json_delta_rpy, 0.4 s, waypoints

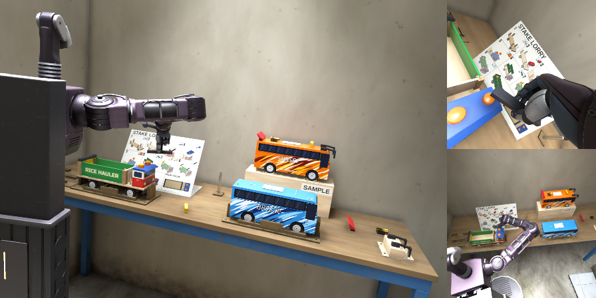R 507 -253 1009, -1 -1 -100, 98 20 -1, 14, tips 13 23 104, 20 50 106, 5 51 105, -8 35 48, -18 34 44. Base. Camera -962 -614 1358, 98 4 -20, 7 -99 11

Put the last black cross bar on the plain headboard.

{"arm": {"position": {"x": -11.4, "y": 62.4, "z": 1.5}, "rotation": {"roll": 0.3, "pitch": 0.1, "yaw": 28.5}, "grip": 0.00, "thumb": {"thumb_x": 1.0, "thumb_y": 8.6, "thumb_z": -2.3}, "index": {"index_x": -0.9, "index_y": -5.1, "index_z": -1.5}, "middle": {"middle_x": -0.2, "middle_y": -3.7, "middle_z": -1.4}, "ring": {"ring_x": 0.0, "ring_y": 0.1, "ring_z": -0.2}, "little": {"little_x": 0.2, "little_y": 0.0, "little_z": 0.0}}, "base": {"forward": 0.0, "left": 0.1, "turn_left": 0.0}}
